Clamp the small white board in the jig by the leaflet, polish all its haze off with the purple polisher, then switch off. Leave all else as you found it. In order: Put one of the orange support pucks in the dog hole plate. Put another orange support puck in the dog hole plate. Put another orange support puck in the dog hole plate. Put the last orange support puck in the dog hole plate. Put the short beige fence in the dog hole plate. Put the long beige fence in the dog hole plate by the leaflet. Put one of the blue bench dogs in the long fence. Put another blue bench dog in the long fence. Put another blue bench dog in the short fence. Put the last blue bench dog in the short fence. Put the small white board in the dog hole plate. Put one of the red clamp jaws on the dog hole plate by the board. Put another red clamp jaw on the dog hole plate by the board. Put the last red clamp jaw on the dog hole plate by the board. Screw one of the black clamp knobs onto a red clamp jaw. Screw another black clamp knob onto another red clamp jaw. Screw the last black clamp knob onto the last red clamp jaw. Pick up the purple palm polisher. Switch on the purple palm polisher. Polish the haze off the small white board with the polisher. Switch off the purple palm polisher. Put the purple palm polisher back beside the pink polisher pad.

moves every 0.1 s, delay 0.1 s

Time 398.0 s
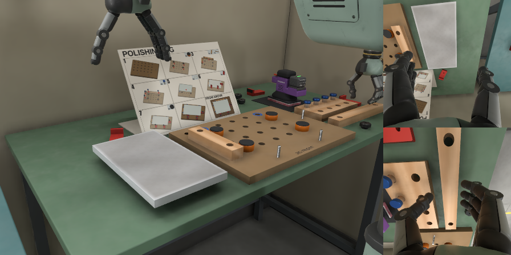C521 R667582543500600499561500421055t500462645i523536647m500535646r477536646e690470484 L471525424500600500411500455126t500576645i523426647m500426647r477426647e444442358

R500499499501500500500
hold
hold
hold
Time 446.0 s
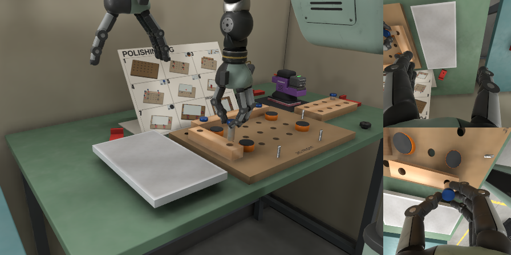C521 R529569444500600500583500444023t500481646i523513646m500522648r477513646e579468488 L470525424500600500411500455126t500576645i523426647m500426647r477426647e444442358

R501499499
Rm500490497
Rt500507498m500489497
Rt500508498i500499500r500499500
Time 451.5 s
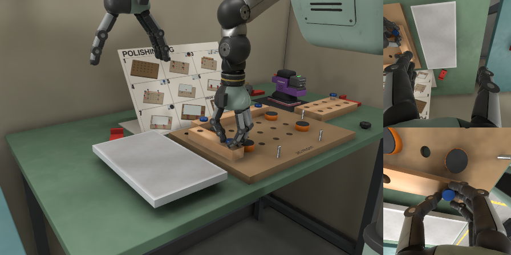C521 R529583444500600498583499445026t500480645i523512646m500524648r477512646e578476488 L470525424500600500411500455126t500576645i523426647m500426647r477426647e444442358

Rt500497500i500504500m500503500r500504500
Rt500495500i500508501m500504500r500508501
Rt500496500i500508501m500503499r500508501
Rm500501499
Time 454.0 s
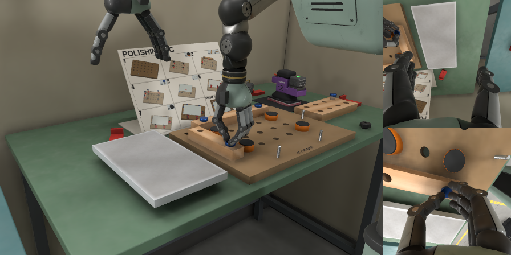C521 R531580445500600499582499443009t500485645i523513647m500512646r477513646e580475489 L470525424500600500411500455126t500576645i523426647m500426647r477426647e444442358

R529485530500515500500t500489500i500511500m500513500r500511500
R542494542500518500500t500488500i500512500m500512500r500512500
R548498548500520500500t500491500i500510500r500510500
R548499548500520500500i500506500r500506500e559494523
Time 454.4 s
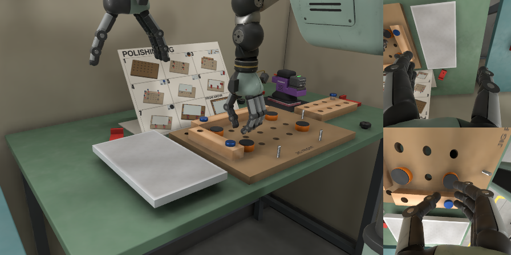C521 R544576459500600499567499426033t500475645i523524647m500525647r477524646e600472501 L470525424500600500411500455126t500576645i523426647m500426647r477426647e444442358

R546499547500520500500e558494517
R546498547500520500500e560494513
R546498547500520499500
R546498547500520500500
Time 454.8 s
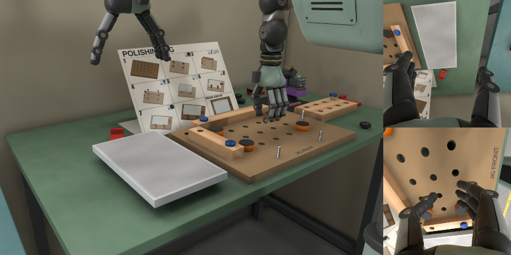C521 R566576483500600499538499408040t500471645i523528647m500528647r477528647e627469506 L470525424500600500411500455126t500576645i523426647m500426647r477426647e444443357

R547499548500520500500
R547500548500520500500
R547499548500520500500e546494492
R546498547501520499500
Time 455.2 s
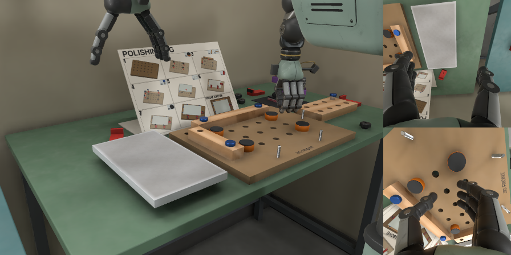C521 R584576501499600498513498401040t500471645i523528647m500528647r477528647e651468504 L471525424500600500411500455126t500576645i523426647m500426647r477426647e444442357

R547498548501520499500
R546499548500520500500
R546499547500520500500
R546499547501520500500
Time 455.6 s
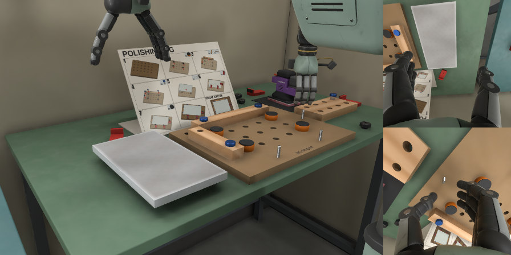C521 R606576525500600499479499402040t500471645i523528647m500528647r477528647e666468500 L471525424500600500411500455126t500576645i523426647m500426647r477426647e444442357

R546498548501520499500e512500495
R545498547500520499500e505500499
R545498547500520500500e501500501
R546499546501520500500
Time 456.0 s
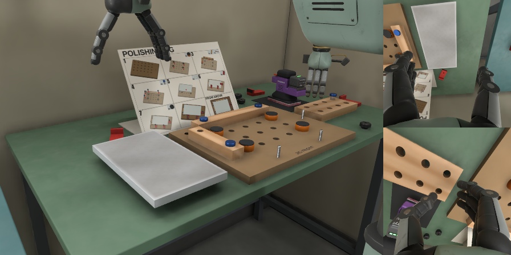C521 R624575543500600499454499411040t500471645i523528647m500528647r477528647e670468498 L471525424500600500411500455126t500576645i523426647m500426647r477426647e444442357

R545499546501520500500
R544499545500520499500
R537499539501517499500
R530499532501514499500
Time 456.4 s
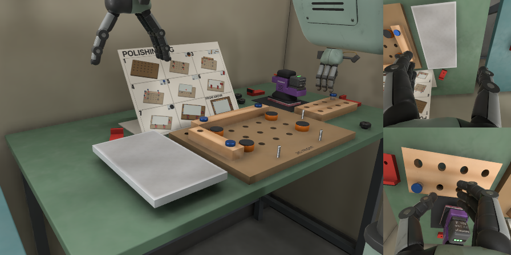C521 R643575563500600499430499429040t500471645i523528647m500528647r477528647e663471501 L471525424500600500411500455126t500576645i523426647m500426647r477426647e444442357

R524499523501511500500
R517498517501507500500
R511498509501504499500
R504499503
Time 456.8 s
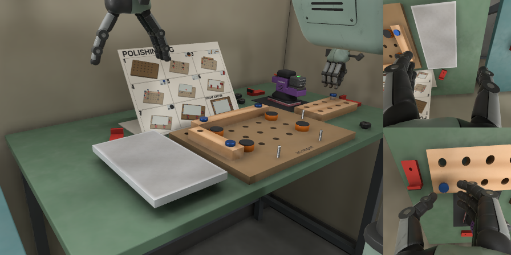C521 R652575574500600499420500439040t500471645i523528647m500528647r477528647e654476503 L471525424500600500411500455126t500576645i523426647m500426647r477426647e444442357

hold
hold
hold
hold
R500498498
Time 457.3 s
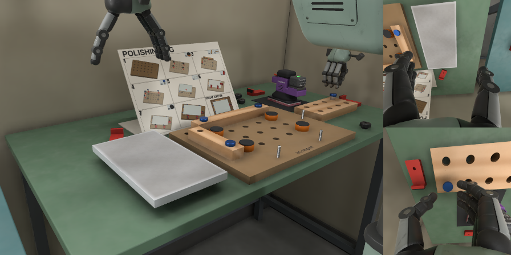C521 R653575574501600500420500440040t500470645i523528647m500528647r477528647e653476503 L471525424500600500411500455126t500576645i523426647m500426647r477426647e444442357

R499498497
hold
hold
R500508498500501501500
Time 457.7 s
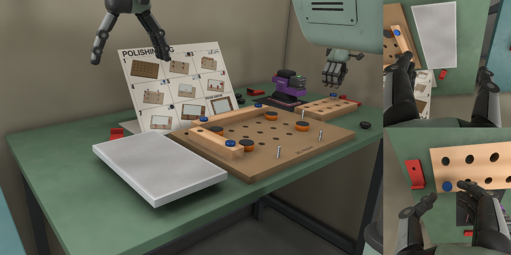C521 R652575574500600500420500440040t500470645i523528647m500528647r477528647e654475503 L471525424500600500411500455126t500576645i523426647m500426647r477426647e444442357

R501517499
R501520499
R500518499
R500514498
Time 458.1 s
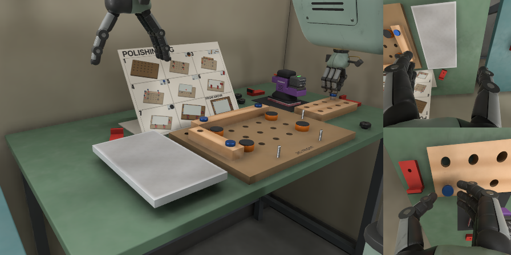C521 R653584574500600499420499440040t500471645i523528647m500528647r477528647e649482504 L471525424500600500411500455126t500576645i523426647m500426647r477426647e444442357

R500510497
R500505497
hold
hold
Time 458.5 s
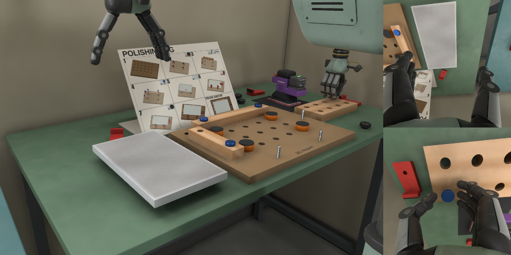C521 R653586574500600500420500440040t500471645i523528647m500528647r477528647e647485504 L471525424500600500411500455126t500576645i523426647m500426647r477426647e444442357

Rt500502500i500498500m500498500r500498500
R500498498t500506500i500495500m500495500r500495500
Rt500509500i500491500m500491500r500492500
Rt500511500i500489500m500489500r500489500
Rt500504499i500498500m500498500r500498500
Rt500509497i500496499m500496499r500496499
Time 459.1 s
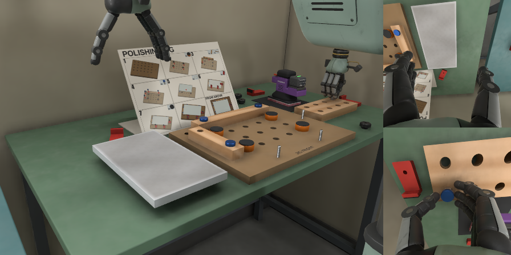C521 R653586574500600500420500440025t500478645i523519647m500521647r477519647e647485504 L471525424500600500411500455126t500576645i523426647m500426647r477426647e444442357

Rt500514494i500495498m500492497r500495498
Rt500514494m500490496
Rt500513495i500494498m500487496r500494498
Rt500511497m500485496r500496499
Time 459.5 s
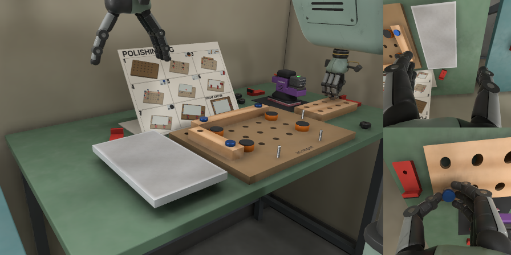C521 R653586574500600500420500440023t500484643i523514645m500524647r477514645e647485504 L471525424500600500411500455126t500576645i523426647m500426647r477426647e444442357

Rt500509497m500484495
Ri500498500m500483495r500498500
Rt500510497i500498500m500482495r500498500
R500496498
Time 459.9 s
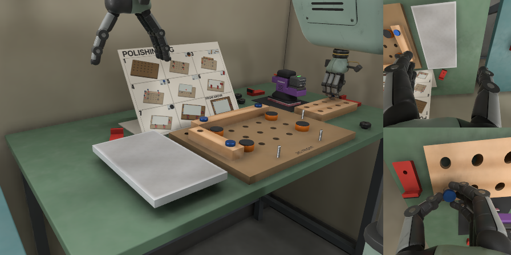C521 R653586574500600500420500440023t500484643i523511644m500524647r477511644e647485504 L471525424500600500411500455126t500576645i523426647m500426647r477426647e444442357

R500481498
R499467495500498500500
R493470482500491500500t500512496i500499500m500481494r500499500
R486481469500483500500
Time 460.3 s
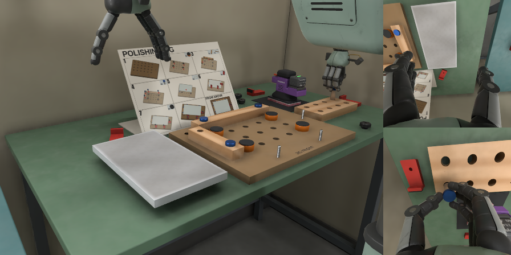C521 R651577572500600500423500436023t500484644i523510644m500524648r477510644e658475502 L471525424500600500411500455126t500576645i523426647m500426647r477426647e444442357

R482488461500479500500
R477493454500476500500t500510496m500484495
R472496447500473500500t500508497i500501500m500486496r500501500e531488485
R470496444499472501500t500507498i500502501r500502501
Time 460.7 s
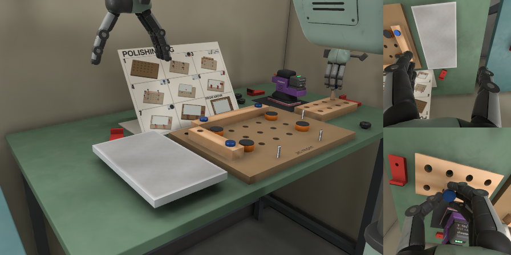C521 R642574553500600501450501413023t500484644i523510644m500524648r477510644e675468495 L471525424500600500411500455126t500576645i523426647m500426647r477426647e444442357

R469496442499472500500t500506498
R470496441499471500500m500485496
R470496441499471500500t500506498m500486496r500501500
R471497442500472500500t500505498i500501500m500487496r500501500
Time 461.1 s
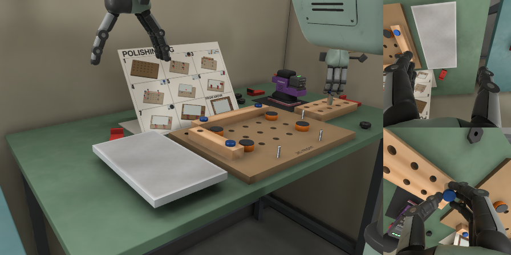C521 R628572528500600500491500400023t500483645i523511645m500524648r477511645e682467490 L471525424500600500411500455126t500576645i523426647m500426647r477426647e444442357

R470497442500471500500e496496502
R470497441499471500500i500501500m500486496r500501500
R470496442499471500500t500507498m500485496
R470497441499471500500t500509497i500499500m500485495r500499500
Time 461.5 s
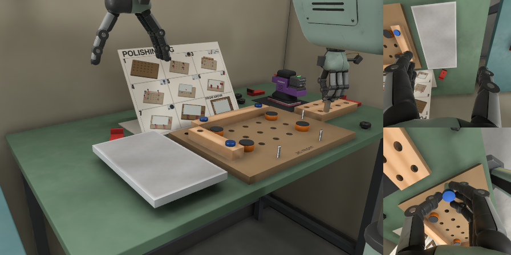C521 R613571500500600500539500408023t500482645i523512645m500522647r477512645e680466492 L471525424500600500411500455126t500576645i523426647m500426647r477426647e444442357

R472497446499474500500m500484495
R476497452499477500500t500510496
R480497460500480500500e470497515
R485498471500485500500t500509497m500486496
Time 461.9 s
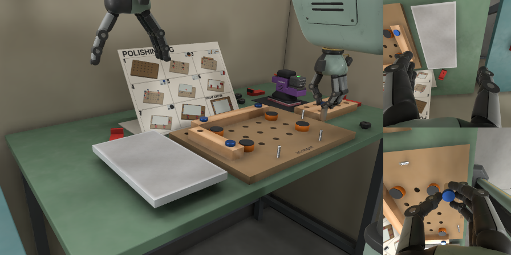C521 R604570482501600500565500424023t500482645i523511645m500522647r477511645e668466499 L470525424500600500411500455126t500576645i523426647m500426647r477426647e444442358

R490499479499490500500m500487496
R495499487499494501500t500508498m500486496
R498499494
Rt500507498i500501500r500501500
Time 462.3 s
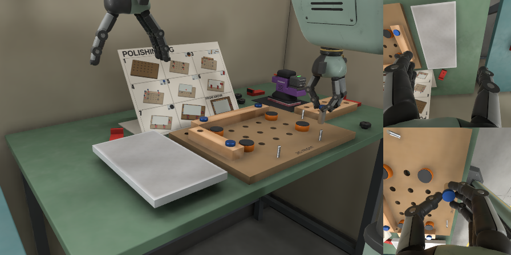C521 R601569476500600500573500431023t500482645i523511645m500523648r477511645e662466501 L470525424500600500411500455126t500576645i523426647m500426647r477426647e444442357

Rm500488496
Rt500506498
Rt500505498i500501500r500501500
hold
R501499499t500506498m500486496
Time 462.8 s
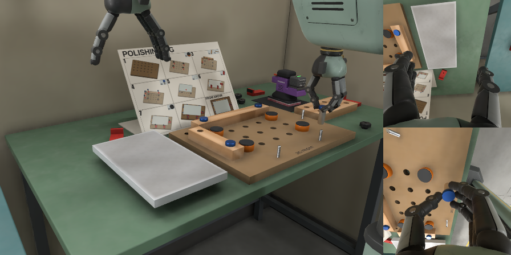C521 R601569476500600499572500431023t500481645i523512645m500522647r477512645e663466501 L470525424500600500411500455126t500576645i523426647m500426647r477426647e444442357

Rt500509497i500499500r500499500
R502499500t500511496m500485495
hold
hold
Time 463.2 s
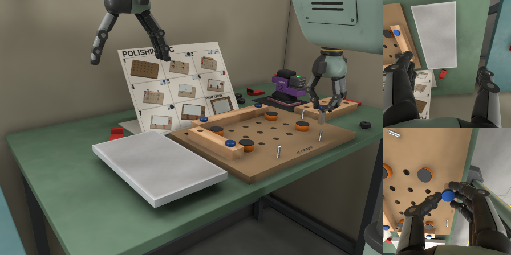C521 R601569476500600499572500431023t500481645i523512645m500522647r477512645e663466501 L471525424500600500411500455126t500576645i523426647m500426647r477426647e444442357

Rt500510497m500486496
hold
B500500502
Rt500508497m500487496 B501499508
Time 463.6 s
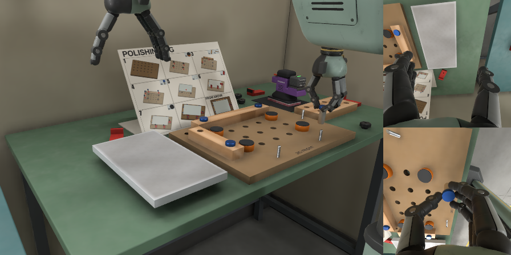C521 R601569476500600499573500431023t500482645i523511645m500522648r477511645e663466501 L470525424500600500411500455126t500576645i523426647m500426647r477426647e444442357

Rt500507498i500501500m500488496r500501500 B502497518
Rt500506498 B503495528
B504493536
Rt500506498 B505492545
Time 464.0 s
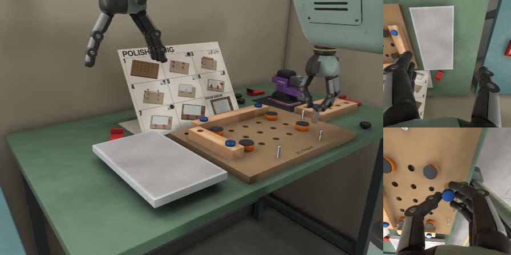C521 R594569479500600499578500437023t500481645i523512645m500522647r477512645e654466508 L468525417500600500415500448126t500576645i523426647m500426647r477426647e447442348

Rm500487496 B506491553
Rt500508497m500486495 B507490560
B508489565
B509488572
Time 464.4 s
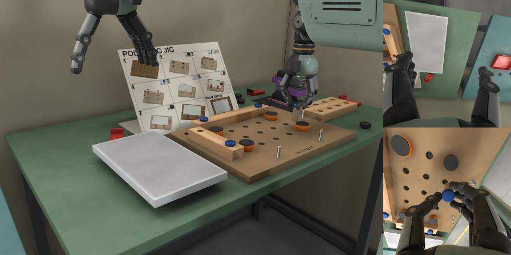C521 R579569483500600499588500452023t500481645i523512645m500522647r477512645e632466523 L465525400500600500425500434126t500576645i523426647m500426647r477426647e457442329

Rt500509497i500499500r500499500 B509487575
Rt500510497 B509487580
Rm500486496 B509487581
B510486581
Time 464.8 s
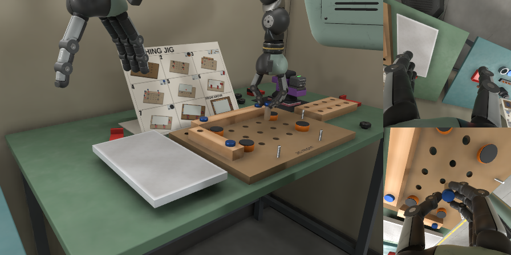C521 R557569485500600499596500473023t500481645i523511645m500522647r477511645e600466535 L466525377500600500443500418126t500576645i523426647m500426647r477426647e475442306

Rt500509497m500487496 B510486582
Rt500508497m500488496 B509487578
R501500500t500506498i500501500r500501500 B509488575
B509488573
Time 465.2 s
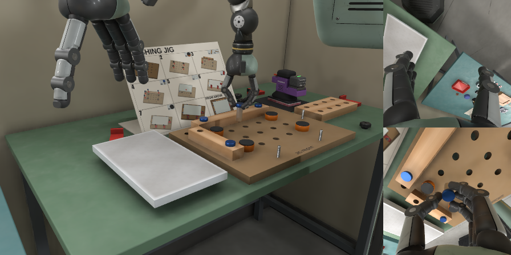C521 R533569480500600499600500500023t500481645i523511645m500522647r477512645e565466540 L474525352500600500467500406126t500576645i523426647m500426647r477426647e498442287

B508488568
Rm500487496 B507489563
Rt500508497 B506491554
Ri500499500m500486496 B505492547
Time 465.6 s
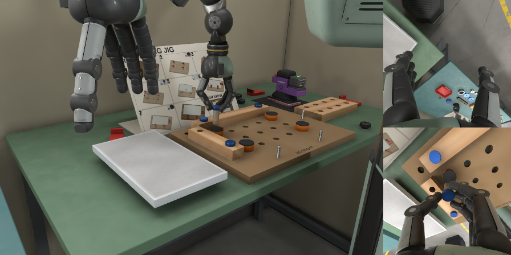C521 R519569474501600500599500516023t500481645i523512645m500522647r477512645e537466538 L482525339500600500482500402126t500576645i523426647m500426647r477426647e519442277

Rt500509497r500499500 B505493540
B504495531
B502497521
B501498512
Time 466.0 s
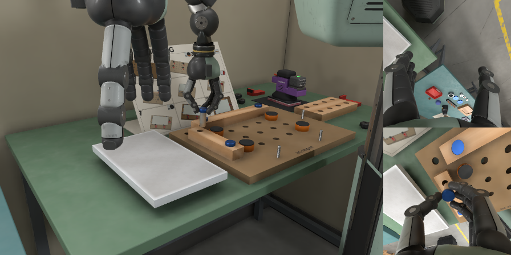C521 R511569470501600500597499526023t500481645i523511645m500522647r477511645e522466535 L487525331500600500492500400126t500576645i523426647m500426647r477426647e530442273

Rt500508497i500501500m500488496r500501500
Rt500507498
hold
Rm500486496
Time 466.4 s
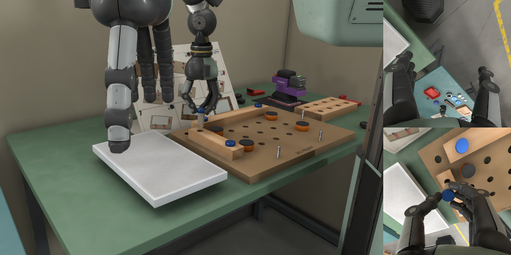C521 R511569469500600500596500526023t500481645i523512645m500522647r477512645e521466535 L488525330500600500493500400126t500576645i523426647m500426647r477426647e531442273

Rt500508497
hold
hold
R501500501
R501501501i500499500m500486495r500499500
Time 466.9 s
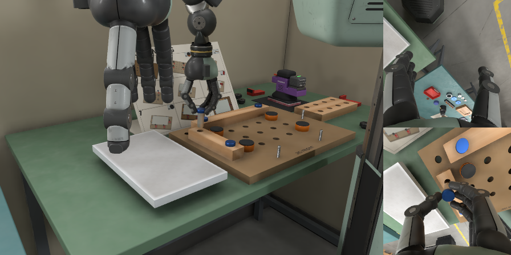C521 R510569469500600500596500526023t500481645i523512645m500522647r477512645e522466535 L488525330500600500493500400126t500576645i523426647m500426647r477426647e531442273

R501503502t500509497
R500503502501500499500
R500503502
R500503501t500508497m500487496
